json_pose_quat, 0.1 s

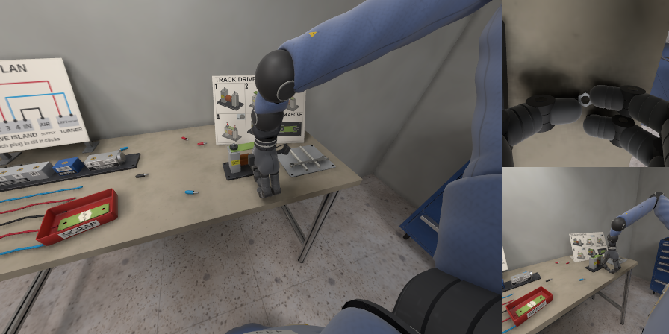R 506 -158 4, 0 0 -100, -99 -12 0, 4, tips 0 -15 159, 15 13 161, -15 9 159. Base. Head -14 40. Camera 137 -25 433, 74 -18 -64, -24 -97 0
{"arm": {"position": [0.506, -0.158, 0.004], "rotation": [0.001, -0.749, 0.662, 0.001], "gripper": 0.004, "thumb": [0.000, -0.015, 0.159], "index": [0.015, 0.013, 0.161], "middle": [-0.015, 0.009, 0.159]}, "base": [0.000, 0.000, 0.000], "head": [-0.246, 0.697]}

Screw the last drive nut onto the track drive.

{"arm": {"position": [0.507, -0.159, 0.030], "rotation": [0.001, -0.758, 0.652, 0.002], "gripper": 0.000, "thumb": [0.000, -0.012, 0.157], "index": [0.015, 0.009, 0.159]}}
